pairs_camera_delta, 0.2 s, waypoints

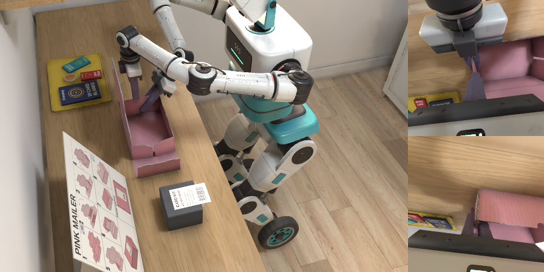R -235 -111 1733, -62 67 41, 29 69 -67, 10. L -253 -149 1681, -1 70 72, 29 69 -67, 0. Base. Camera 1199, 1 -70 -72

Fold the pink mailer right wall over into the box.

R: position x=+0 y=+0 z=+0 rotation rx=+0.1 ry=-0.3 rz=+0.2 grip=-1 | L: position x=+1 y=+9 z=+12 rotation rx=+0.2 ry=-0.1 rz=+0.0 | base forward=+0 left=+0 turn_left=+0.0
